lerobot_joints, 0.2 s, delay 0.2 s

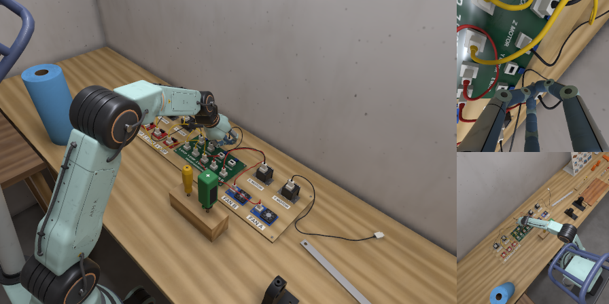R joints -13 17 93 -20 31 27, 601 102 943, 50 -3 -87, 87 0 50, 5, tips 0 -3 144, 14 4 145, -14 4 145. Torso joints 153. Base. Camera -23 -457 1679, 55 48 -69, 69 -72 4
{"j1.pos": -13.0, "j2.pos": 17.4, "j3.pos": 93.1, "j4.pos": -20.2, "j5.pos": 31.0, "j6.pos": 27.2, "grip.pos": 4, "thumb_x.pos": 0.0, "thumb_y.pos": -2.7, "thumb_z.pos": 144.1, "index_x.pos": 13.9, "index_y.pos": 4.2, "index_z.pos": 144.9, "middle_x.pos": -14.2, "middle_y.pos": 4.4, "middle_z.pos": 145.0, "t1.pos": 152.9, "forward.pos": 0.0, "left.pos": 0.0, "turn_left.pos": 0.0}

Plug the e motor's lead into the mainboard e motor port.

{"j1.pos": -8.3, "j2.pos": 13.2, "j3.pos": 103.0, "j4.pos": -17.4, "j5.pos": 24.6, "j6.pos": 21.9, "grip.pos": 0, "thumb_x.pos": 0.0, "thumb_y.pos": 8.3, "thumb_z.pos": 136.1, "index_x.pos": -7.1, "index_y.pos": -3.8, "index_z.pos": 132.9, "middle_x.pos": 6.8, "middle_y.pos": -3.6, "middle_z.pos": 133.0, "t1.pos": 152.9, "forward.pos": 0.0, "left.pos": 0.0, "turn_left.pos": 0.0}
